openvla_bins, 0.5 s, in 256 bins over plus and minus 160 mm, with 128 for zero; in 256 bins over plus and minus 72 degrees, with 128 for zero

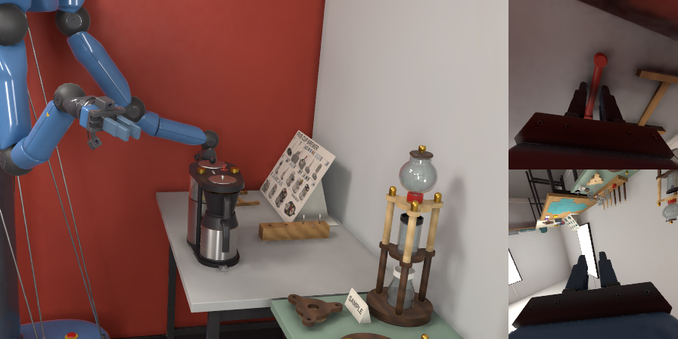R -283 -84 1354, 76 41 -50, 60 -18 78, 23. L -188 100 2350, -6 96 29, 93 -5 37, 26. Base. Camera 781, 7 -96 -28

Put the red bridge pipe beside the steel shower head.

128 128 128 128 128 128 63 128 128 128 128 128 128 0 128 128 128
